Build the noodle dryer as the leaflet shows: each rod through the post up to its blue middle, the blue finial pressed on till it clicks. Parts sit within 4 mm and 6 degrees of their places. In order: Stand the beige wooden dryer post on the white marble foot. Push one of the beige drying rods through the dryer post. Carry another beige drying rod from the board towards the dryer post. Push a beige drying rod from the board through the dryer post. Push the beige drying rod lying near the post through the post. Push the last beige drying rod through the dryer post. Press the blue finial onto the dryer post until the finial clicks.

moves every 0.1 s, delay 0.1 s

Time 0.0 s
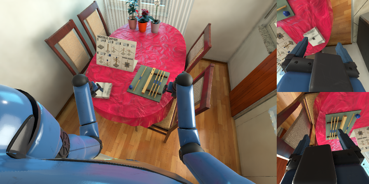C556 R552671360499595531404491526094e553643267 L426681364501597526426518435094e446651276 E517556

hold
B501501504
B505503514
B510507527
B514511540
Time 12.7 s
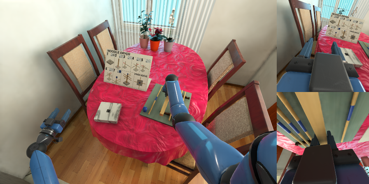C545 R557678420515594532409500542028e547626321 L388651363512500599599500488062e431655241 E486545

R458462500516502492500
R450467497518501491500
R447470495518500492500
R445473493518500492500
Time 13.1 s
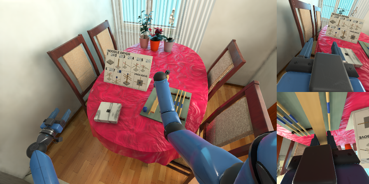C545 R538662419526581553410500543028e535635311 L388651363511500599599500489062e431655241 E486545

R444476492518500492500
R444478491519499493500
R444478489520497494500
R443477487520497494500
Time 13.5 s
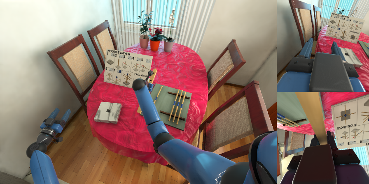C545 R513651416533559574409498542028e524639301 L388651363511500599599500489062e431655241 E486545

R444476486519497494500
R444477484519496494500
R444476483519496494500
R445477482519497494500
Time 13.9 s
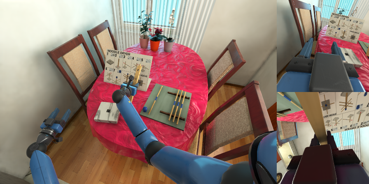C545 R487641409533531589407495536028e514640294 L388651363511500599599500489062e431655241 E486545

R444478480520496493500
R443481478521495492500
R444485477522494492500
R450494479522491492500
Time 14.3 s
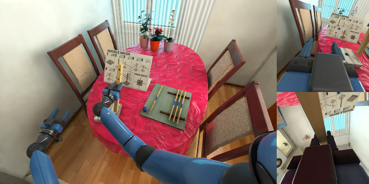C545 R462632400529498596404495529028e504636290 L388651363511500599599500489062e431655241 E486545

R458502482520490493500
R470507487514491494500
R481507491509493496500
R492504496504496498500
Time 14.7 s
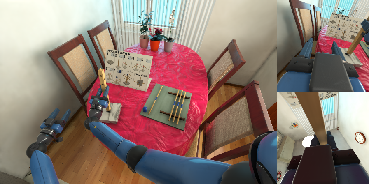C545 R445634392514471595401499514028e499633289 L388651363511500599599500489062e431655241 E486545

hold
R501499500
hold
hold
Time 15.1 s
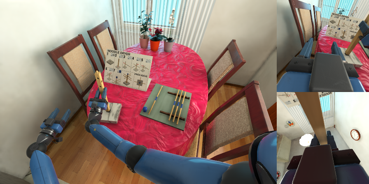C545 R444634392512469594401500512028e499633289 L388651363512500599599500488062e431655241 E486545

hold
R501499500
R502499500
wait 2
R500499500
hold
R500502500501500500500
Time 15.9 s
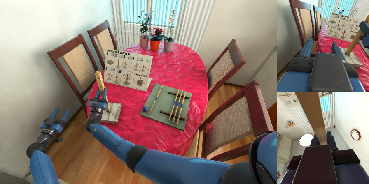C545 R444634392512469594401500512028e499633289 L388651363512500599599500488062e431655241 E486545

R501506499
R501510498501499501500
R501512499
R500513500500500500500
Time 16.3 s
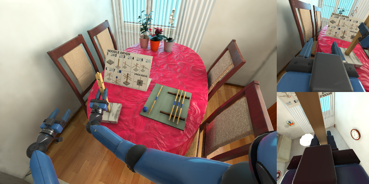C545 R445638392511467594401499511028e498632290 L388651363512500599599500488062e431655241 E486545

R500514500
R500512500
hold
hold
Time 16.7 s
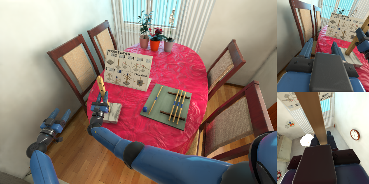C545 R445643392511467594401499512028e496629292 L388651363511500599599500489062e431655241 E486545

hold
hold
R500502500499500500525
hold
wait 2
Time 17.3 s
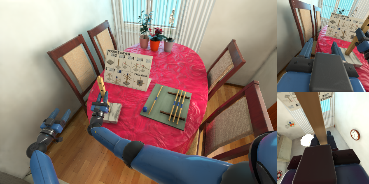C545 R445643392512467594401499512028e496629292 L388651363512500599599500488062e431655242 E486545

hold
hold
R500499499
hold
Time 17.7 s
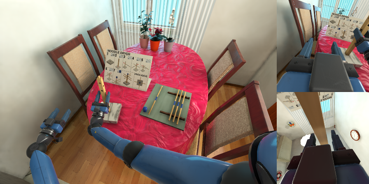C545 R445643392511468594401499512053e496630292 L388651363512500599599500488062e431655241 E486545

R499498493
R498497481
R498496469501500501466
R499493461501501503500
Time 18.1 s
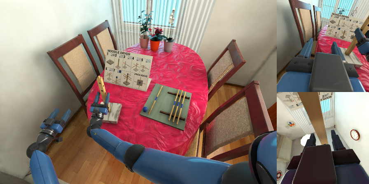C545 R444642384512468594401498512053e500636285 L388651363512500599599500488062e431655241 E486545

R507493463502503510500
R520496471503506519500
R531499481504508525500
R538501488504510527500
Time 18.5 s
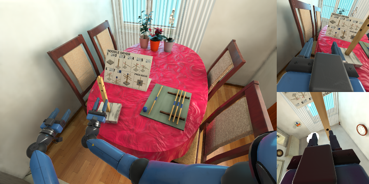C545 R449640372523469592404478517025e504642278 L388651363512500599599500488062e431655242 E486545

R543503493504512527500 L507500501
R547504498504513527500 L518501502
R551506502504514527500 L531501505
R553508504504515526500 L543501507
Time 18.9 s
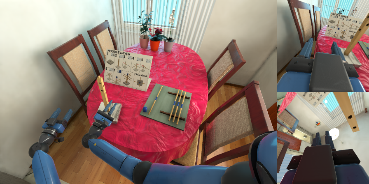C545 R469642369550479584425441530019e508644278 L394652364511500599599500489062e434656239 E486545

R554510506504515526500 L551502508
R554512507504515526500 L553502508
R553512507504515526500 L554502508
R552513506505515525500 L554502508500501500500
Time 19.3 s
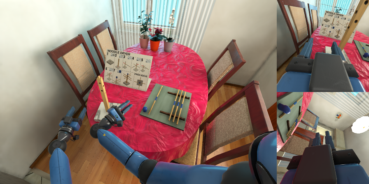C545 R492647371572499570462416538019e513646281 L416653367511500599599500489062e440657234 E486545

R550514505505515525500 L551502510
R548515504505515525500 L547502513
R547514504506514525500 L538501518
R547514504506514525500 L524501523
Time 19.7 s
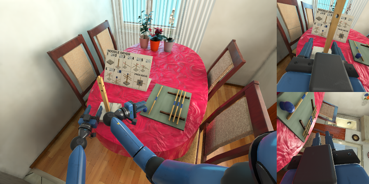C545 R514653374581525553506406535019e521647283 L438654373512500599599500488062e442657236 E486545

R546514504505515525500 L514501527
R545513505505515524500 L508500530
R545513505505515524500 L504500529
R545513504505515525500 L503500525
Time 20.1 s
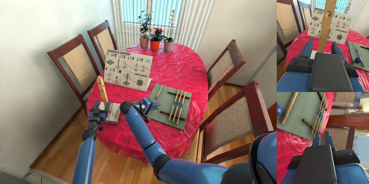C545 R535660376577552538547414520019e530649286 L444654385512500599599500488062e442654248 E486545

R545512504505515524500 L502500517
R544512505506515524500 L501499507
R541513506506515525500 L500500500500500500460
R538515506506515525500 L499500499500500500460
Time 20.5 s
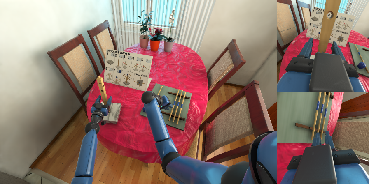C545 R555666378560575527579438499019e540649290 L445654391512500599599500488062e442653253 E486545

R534518506507514524500 L499500500500500500460
R529521507507514524500 L500500500500500500460
R522523507507513524500 L500500500500500500460
R516522507507513522500 L500499500500500500470
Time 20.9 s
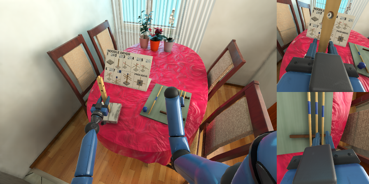C545 R569674381533591525593473475019e550648291 L445654391512500599599500488024e442653253 E486545

R511519505505511518500
R507513504503508513500
R504507502502505508500
hold
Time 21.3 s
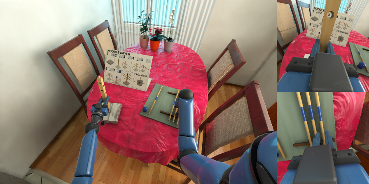C545 R574682383514595528591498459019e554648291 L445654391512500599599500488023e442653253 E486545

hold
hold
R500500500500500500500
R500500500
hold
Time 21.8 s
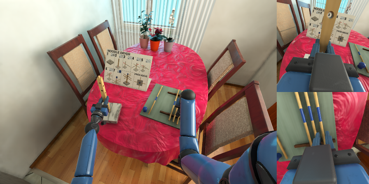C545 R574682384513595528591500459019e554648291 L445654391512500599599500488023e442653253 E486545

hold
hold
hold
R499500499
L500498499
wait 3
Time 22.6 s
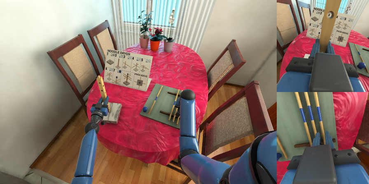C545 R574682383513595528591500459019e554648291 L445654391512500599599500488023e442653253 E486545

R501509503
R502518506500499501500
R503519507
R503516505
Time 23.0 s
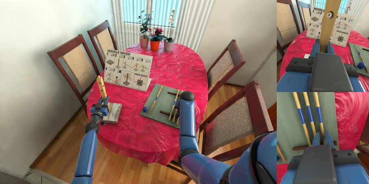C545 R575689386512595528591500459019e555648292 L445654391512500599599500488023e442653253 E486545

R501509502
R500502500
hold
R500499500500500500482
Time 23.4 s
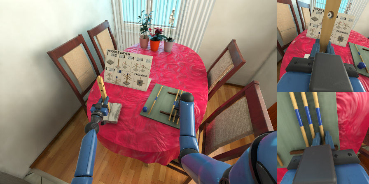C545 R575691386512595528591500459019e555648292 L445654391512500599599500488023e442653253 E486545

hold
hold
hold
hold
hold
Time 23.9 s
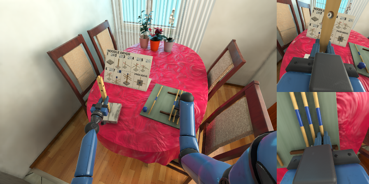C545 R575691386512595528591500459009e555648292 L445654391512500599599500488023e442653253 E486545

hold
hold
R500487500
R500473500
R499462500501496499500
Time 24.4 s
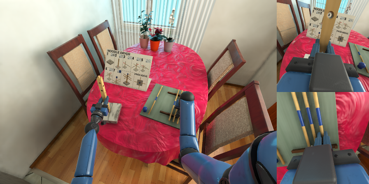C545 R575685386512595528591501459008e555647293 L445654391512500599599500488023e442653253 E486545

R496456499501491497500
R490461499502484495500
R484470500503477493500
R476476499504473492500
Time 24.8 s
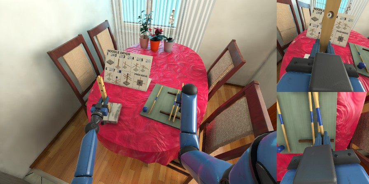C545 R571668386511593535598494482008e554647294 L445654391512500599599500488023e442653253 E486545

R470479498504472492500
R464482498504472493500
R461483498504473493500
R460484497504473492500
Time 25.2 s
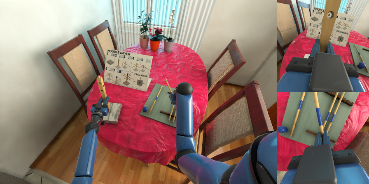C545 R555660386505589544595482524008e549649291 L445654391512500599599500488023e442653253 E486545

R460484497504473493500
R460484497504473493500
R461483496505472492500
R461483495505473492500
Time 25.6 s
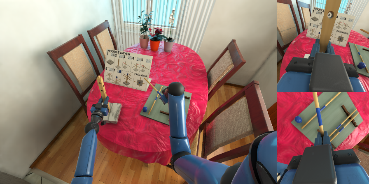C545 R537653384496586551574469560008e545649290 L445654391512500599599500488023e442653253 E486545

R459484495505473493500
R458485496505473493500
R459487496505473493500
R461490497504474493500
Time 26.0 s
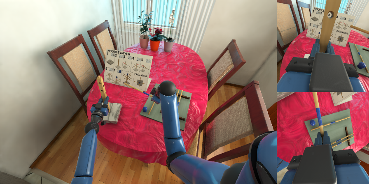C545 R519646382484583553539456581008e540648291 L445654391512500599599500488023e442653253 E486545

R465493498504477493500
R473495499503482495500
R482496500502488497500
R491498500501494499500
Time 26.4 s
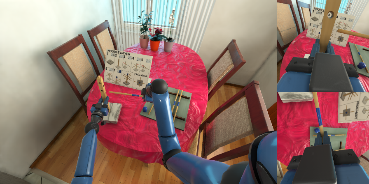C545 R507644382476583551512450586008e537647293 L445654391512500599599500488023e442653253 E486545

hold
hold
hold
R495499500
R490498501501500500500
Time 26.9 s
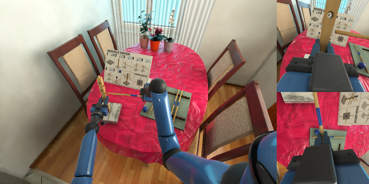C545 R506644382475583551510450586008e536647293 L445654391512500599599500488023e442653253 E486545

R489498501
R489499501
R489500501
R488500501
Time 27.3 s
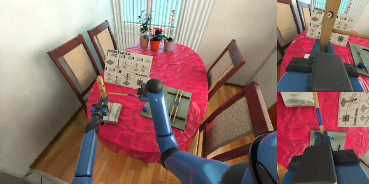C545 R500643382475582551510449586008e534646294 L445654391512500599599500488023e442653253 E486545

R481499502
R473499503
R467499504
R463500504
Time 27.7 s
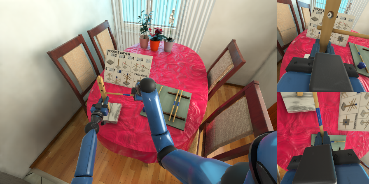C545 R491643384475582551510450586008e529644296 L445654391512500599599500488023e442653253 E486545

R462500504
R462499504
R462499504
R463499504
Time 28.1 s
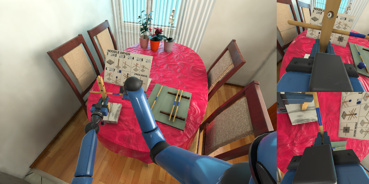C545 R473644386475582551510450586008e520639299 L445654391512500599599500488023e442653253 E486545

R468499503
R475499502
R481499502
R486499501
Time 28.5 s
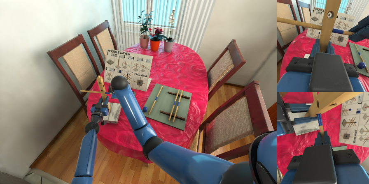C545 R460644387476582551510449586008e514635300 L445654391512500599599500488023e442653253 E486545

R493499500
hold
hold
R501500500500500500516
hold
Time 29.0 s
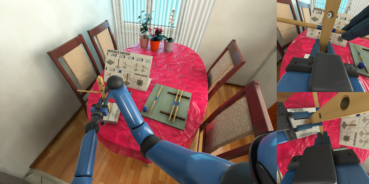C545 R458644388475582551510449586008e513635301 L445654391512500599599500488023e442653253 E486545

hold
hold
hold
hold
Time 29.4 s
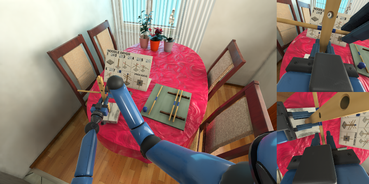C545 R458644388475582551510449586024e513635301 L445654391512500599599500488023e442653253 E486545

R500498498
R503490494
R505481489499501501504
R507477489498505506500
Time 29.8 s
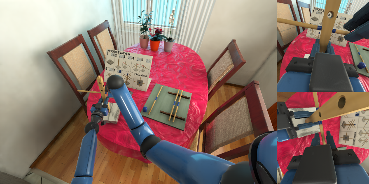C545 R459639385475582551511450586024e513635301 L445654391512500599599500488023e442653253 E486545

R508476493496509512500
R509481502494513517500
R511486512493516519500
R515494522494517519500
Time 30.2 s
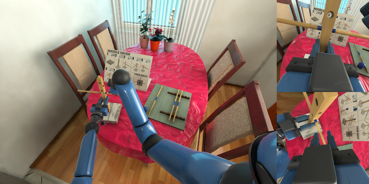C545 R463631386466579550538463585028e516634303 L445654391512500599599500488023e442653253 E486545

R518501529494519518500
R522510533494521517500
R525515535494522515500
R528522532493522512500
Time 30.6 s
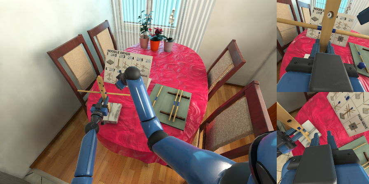C545 R472635400462575555570485570028e522634307 L445654391512500599599500488023e442653253 E486545

R529526527492523511500
R530529520491524509500
R531531513490524506500
R533531507490524504500
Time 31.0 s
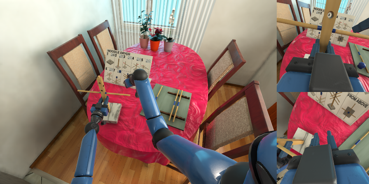C545 R485648410472578556591504541028e527634309 L445654391512500599599500488023e442653253 E486545

R537531503489525502500
R540531499489525500500
R543531497489525499500
R546534495489525498500
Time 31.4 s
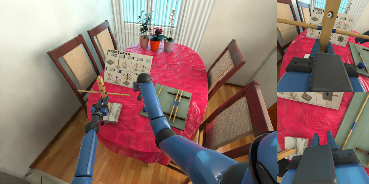C545 R503662410491587549600509502028e531635309 L445654391512500599599500488023e442653253 E486545

R547535493490524497500
R543536490492522497500
R537534489494520497500
R527527490495515497500
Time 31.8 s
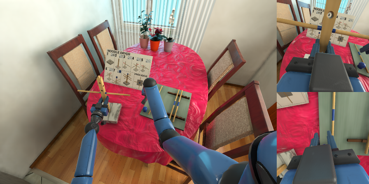C545 R522678406510593537594503467028e535637308 L445654391512500599599500488023e442653253 E486545

R518517493497510498500
R509508496499505499500
hold
hold
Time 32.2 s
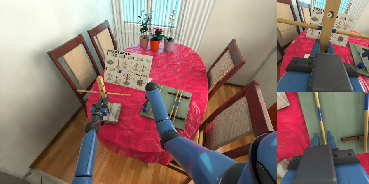C545 R527683404515593533591500458028e536637308 L445654391512500599599500488023e442653253 E486545

hold
hold
R501509503
R503518506500499499500
R503519506
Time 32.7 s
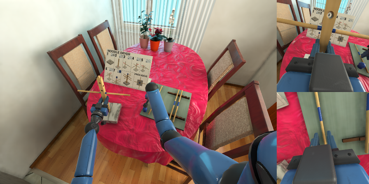C545 R528687406515593533591500459028e536637309 L445654391512500599599500488023e442653253 E486545

R503516506500500500500
R502510503
hold
hold
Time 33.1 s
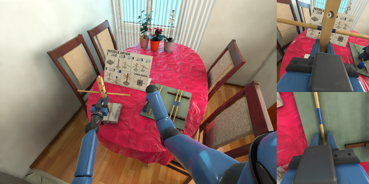C545 R528691408515593533591500459028e536635310 L445654391512500599599500488023e442653253 E486545

hold
R500501499500500500472
hold
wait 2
R500501499499500500500
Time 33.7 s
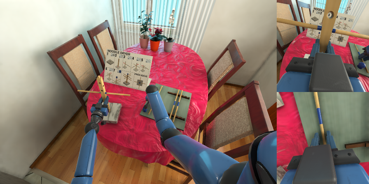C545 R528691408515593533591500459012e536636310 L445654391512500599599500488023e442653253 E486545

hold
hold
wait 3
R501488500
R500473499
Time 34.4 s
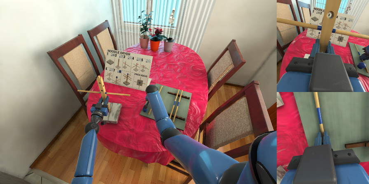C545 R528691407515593532591500459008e536636310 L445654391512500599599500488023e442653253 E486545

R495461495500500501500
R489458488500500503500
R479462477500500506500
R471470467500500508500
